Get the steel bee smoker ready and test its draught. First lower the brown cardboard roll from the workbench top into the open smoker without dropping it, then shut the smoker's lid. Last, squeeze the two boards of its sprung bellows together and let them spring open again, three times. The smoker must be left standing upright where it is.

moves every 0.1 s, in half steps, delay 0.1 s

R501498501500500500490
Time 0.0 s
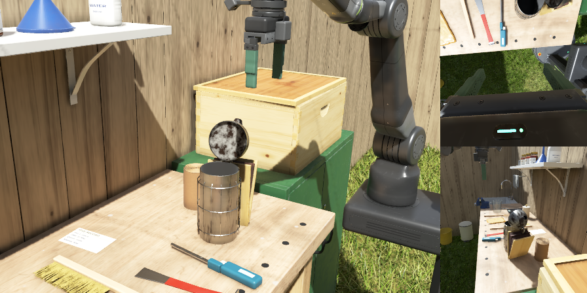C520 R524548486500600500551500586110e596516538

R499502510
R492508523497496500500
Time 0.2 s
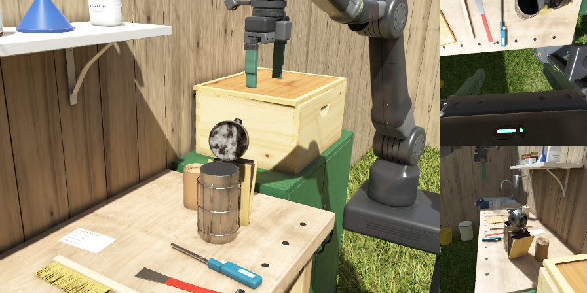C520 R524548486500600500551500586110e596516538

R481518546496494501500
R469530567494490503500
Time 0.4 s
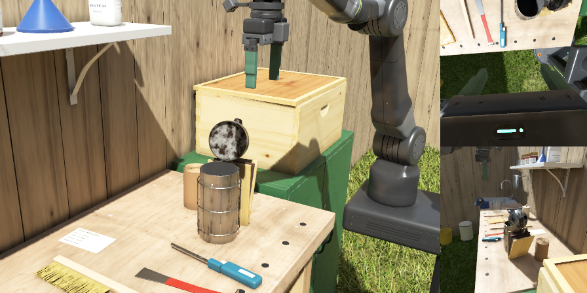C520 R523549488500600499549501587100e596515539

R463538581492488503500
R459540588492486503500
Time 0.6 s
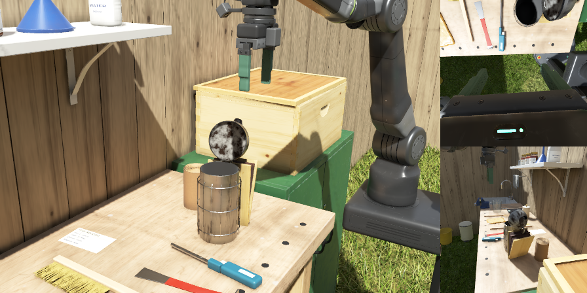C520 R519553496499600497546504589100e597513544

R458540590492486503500
R458540590493486502500
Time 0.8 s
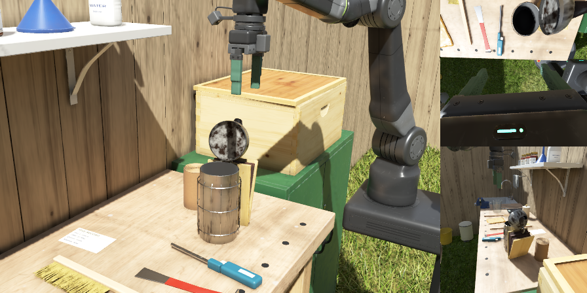C520 R514557506498600493541507591100e598511549

R461540590493486502500
R461542590493486504500
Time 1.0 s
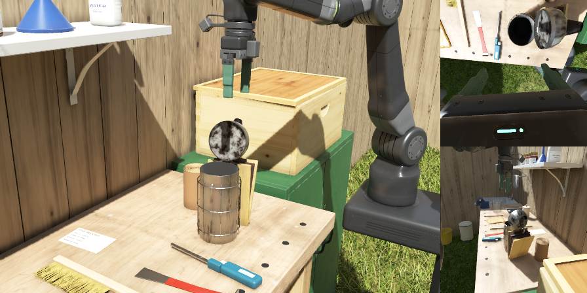C520 R509562515499600490536510593100e597510554

R459540591493488504500
R459540588492488503500
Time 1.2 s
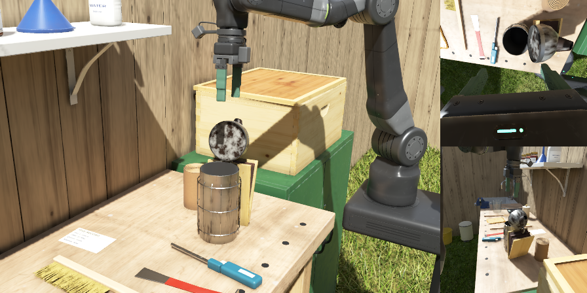C520 R505566524498599487531513594100e596510557

R459542588492486503500
R461546587494486503500
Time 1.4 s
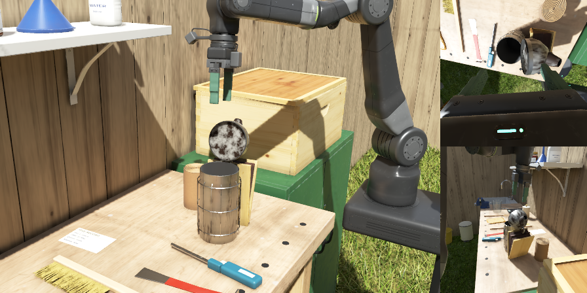C520 R500571534498599483527517595100e594510561

R463552584494488503500
R466562578493488502500
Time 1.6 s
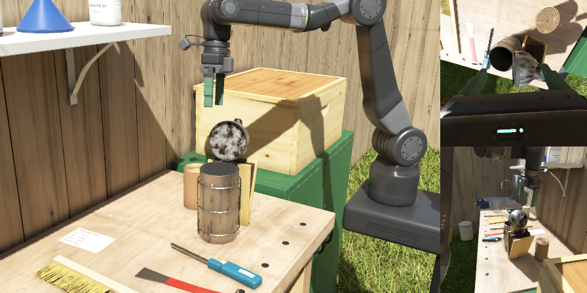C520 R495578545498598481521520596100e588512565

R469570570493488502500
R473580563494488503500
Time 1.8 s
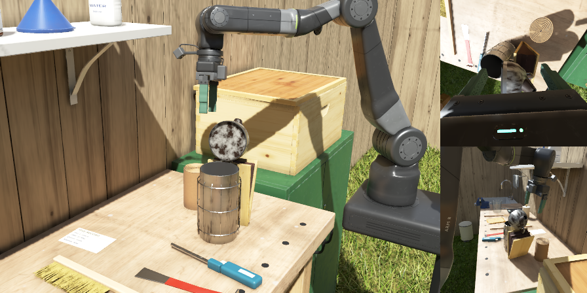C520 R492583551498598478517522596100e586512567

R478588551494490503500
R482594544494492503500
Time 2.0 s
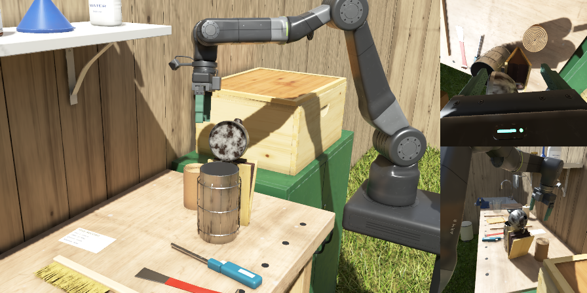C520 R489592557498597476513524596100e582515569

R487594537494492503500
R489592534497492503500
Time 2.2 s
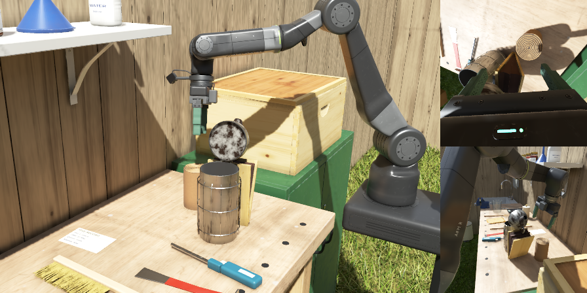C520 R487603561498596473510527596100e577517571

R491576527497494503500
R495554517499496501500
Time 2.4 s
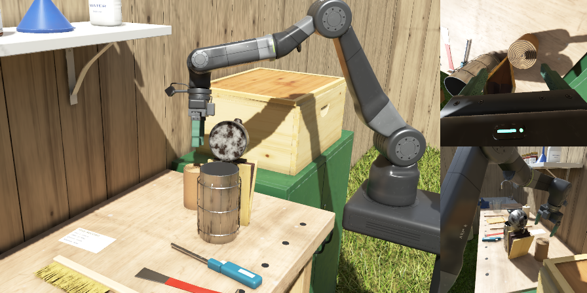C520 R485613565499596472507528596100e573520572

R499528510
hold
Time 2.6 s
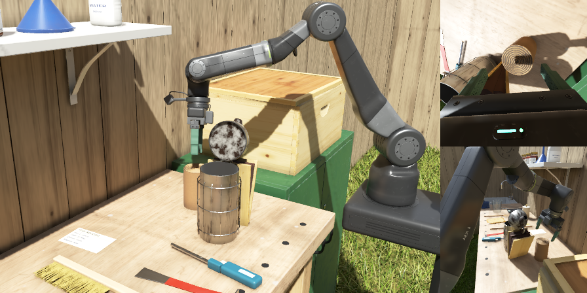C520 R484618566499596472505528596100e570522573

hold
hold
hold
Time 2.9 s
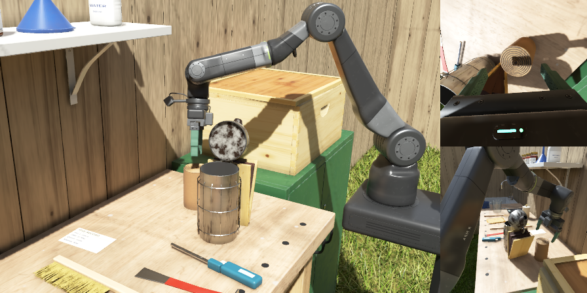C520 R484618566499596472506528596100e569522573

hold
R504496501
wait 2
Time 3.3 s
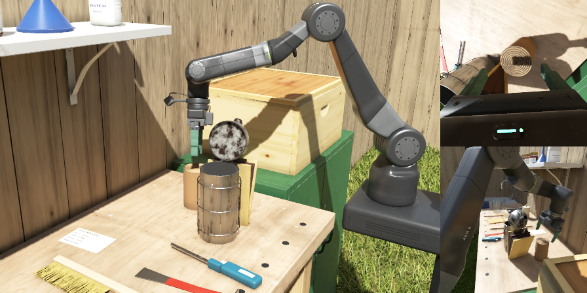C520 R484618566499596472506528596100e569522573

R504498501
hold
R503502500
R501516499
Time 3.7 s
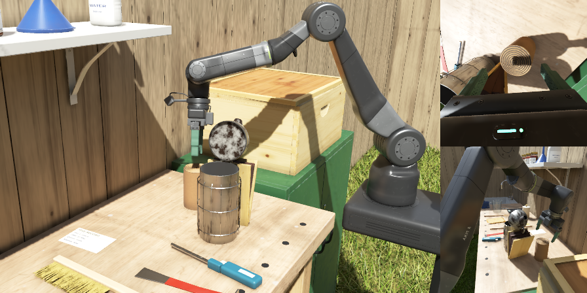C520 R485618567499596472506528596100e570522573

R501534496
R503548494499498501500
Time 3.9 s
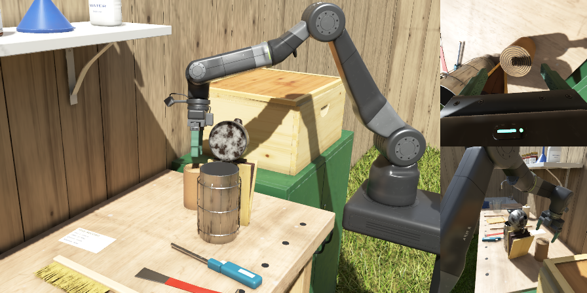C520 R484619566499596472506528596100e569523573

R501550493
R503542491
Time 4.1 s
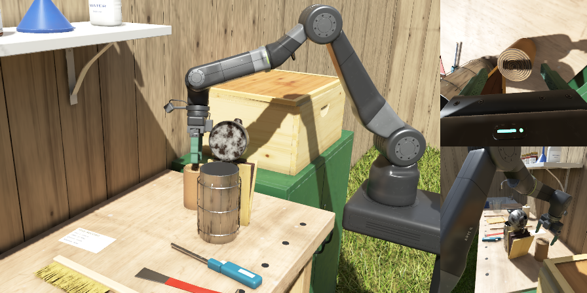C520 R484625566499596472505528596100e567524573

R503532491
R504516496
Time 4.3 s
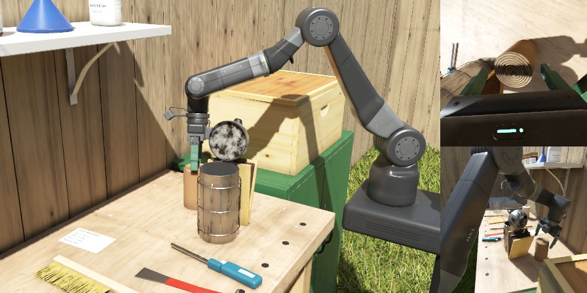C520 R484630565498596471505529596100e565526572

hold
hold
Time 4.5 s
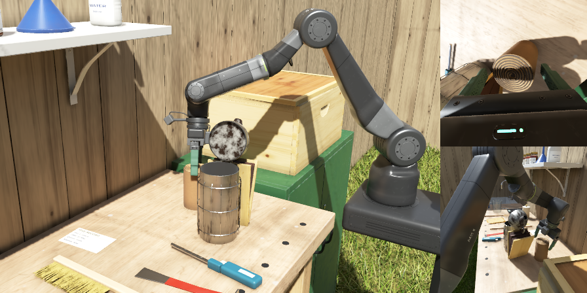C520 R484632564498596471505529596100e564526572

R501498501500500500478
hold
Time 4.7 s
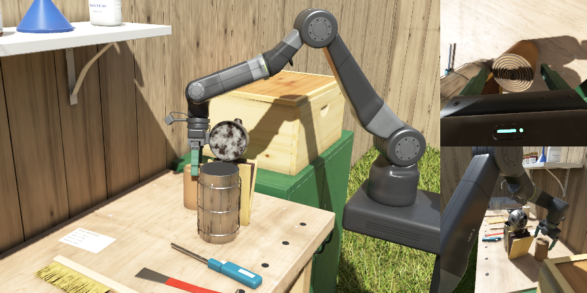C520 R484632564498596471505529596100e564526572

hold
hold
